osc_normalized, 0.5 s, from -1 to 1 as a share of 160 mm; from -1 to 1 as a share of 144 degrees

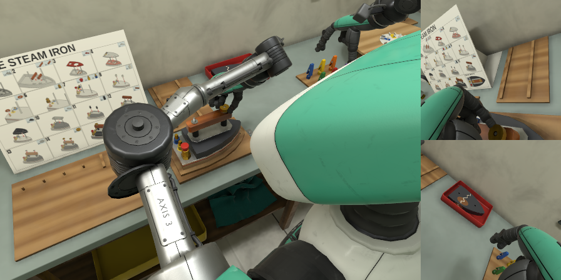R 381 -419 242, 1 0 -100, 98 -20 1, 96, tips 15 -12 123, 24 106 124, 6 106 125, -10 40 66, -21 39 59. L 501 -136 150, 5 2 -100, -91 -42 -5, 10, tips 15 -28 124, 15 -63 125, 7 -43 70, -10 -40 62, -21 -39 56. Base. Camera 73 240 655, 53 -40 -75, -63 -78 -2

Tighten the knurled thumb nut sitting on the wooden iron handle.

[0.000, 0.000, 0.000, 0.000, 0.000, 0.000, -1.00, 0.000, 0.000, 0.000, 0.000, 0.000, 0.000, 0.000, 0.000, 0.000, 0.000, 0.000, 0.000, 0.000, 0.000, 0.000, 0.005, -0.001, 0.003, -0.001, 0.000, -0.246, 1.00, 0.002, -0.035, -0.014, 0.004, 0.026, -0.007, 0.001, -0.001, -0.028, 0.001, -0.005, -0.019, -0.003, -0.004, -0.026, 0.000, 0.000, 0.000]
